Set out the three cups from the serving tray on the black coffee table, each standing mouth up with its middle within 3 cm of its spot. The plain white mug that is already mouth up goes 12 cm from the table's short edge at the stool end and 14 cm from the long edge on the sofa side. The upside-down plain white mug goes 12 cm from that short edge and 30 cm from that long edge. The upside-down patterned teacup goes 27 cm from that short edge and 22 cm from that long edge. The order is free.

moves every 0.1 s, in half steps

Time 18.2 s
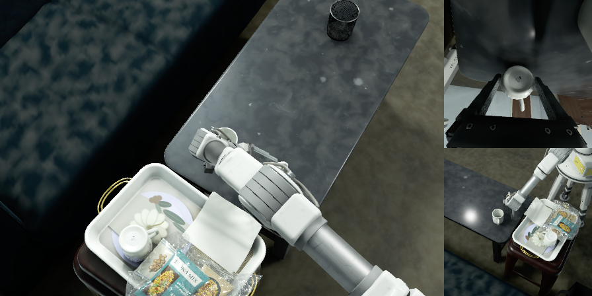C563 R532806387567574501505494600074e519700332

R498500501498500519500
R496502500498498537500
R496504500497498553500
R495504498497498562500
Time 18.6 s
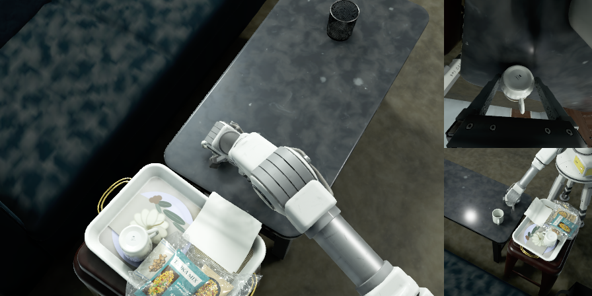C563 R531806387547588501506496600074e525686336

R492502497497498566500
R490500498498500570500e637428558
R491500500500500569500e663452561
R492500502500500569500
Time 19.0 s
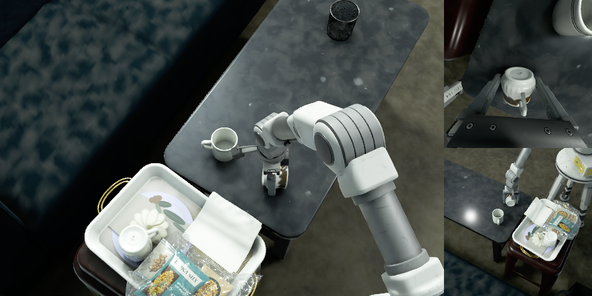C563 R530807387501600500506500600074e551671346

R492498502500500569500
R492498502503500570500e714546538
R494496501503500570500
R494496501503500565500
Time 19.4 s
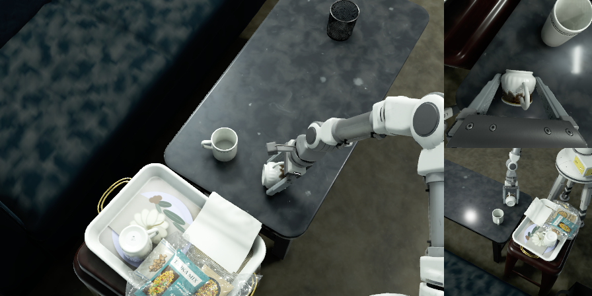C563 R528806387455589502505501600074e594679354

R495494503503500561500
R495494503503500547500
R499496503501502533500
R498498501500500518500
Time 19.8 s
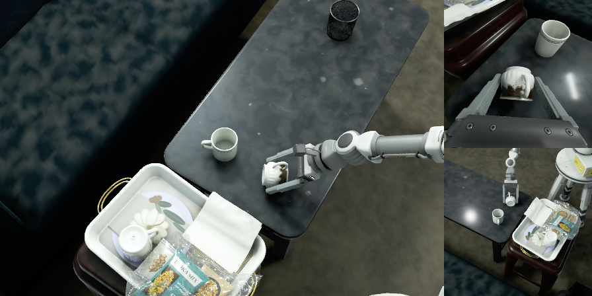C563 R527805387428569504506500600074e623702349

hold
hold
hold
hold
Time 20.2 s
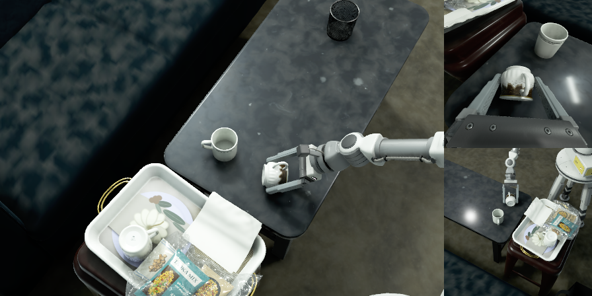C563 R527805387426567504505500600074e625704348

R500500500500500500460
R500500500500500500460
R500500500500500500460
R500502500500500500490
